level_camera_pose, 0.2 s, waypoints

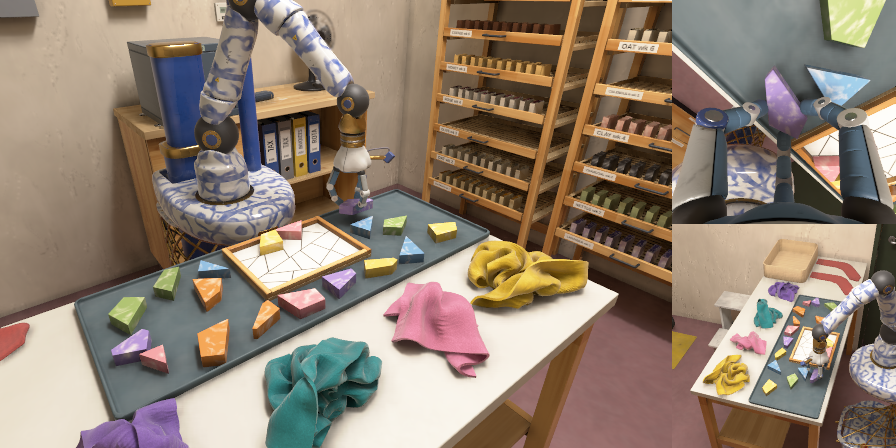R 39 471 993, 0 100 0, -48 0 -88, 41, tips 0 -28 146, 25 14 146, -25 14 146. Base. Camera 531, 0 48 88, 100 1 0
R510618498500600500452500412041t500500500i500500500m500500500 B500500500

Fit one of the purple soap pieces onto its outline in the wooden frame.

R505613493500600500461500408026t500504499i493496498m507497498
